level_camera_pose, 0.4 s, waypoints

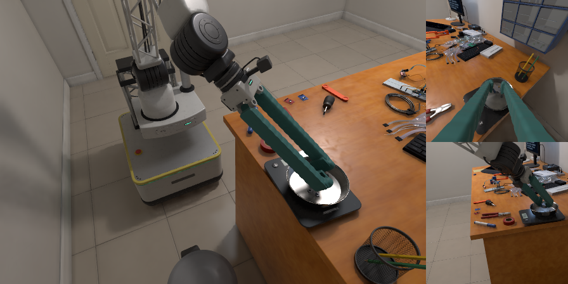R 231 502 382, 67 69 -27, -37 0 -93, 30. Camera 589, -5 71 71, 100 7 0
R558626346567569473463500407030

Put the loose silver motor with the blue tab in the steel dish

R558630346566570473462500408045
